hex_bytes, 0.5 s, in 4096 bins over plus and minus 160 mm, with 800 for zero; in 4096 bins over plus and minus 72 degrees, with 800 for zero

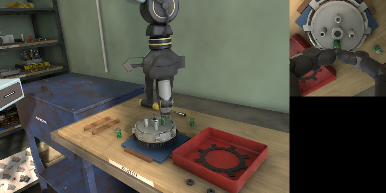R 35 249 594, 0 100 0, -6 0 100, 3, tips 0 -15 157, 30 101 174, 0 11 160, -30 101 173. Camera 371, -2 32 95, 100 7 0

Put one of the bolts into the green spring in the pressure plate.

8007FE841800800800FFF8007EE80E80080080080081B814800800800
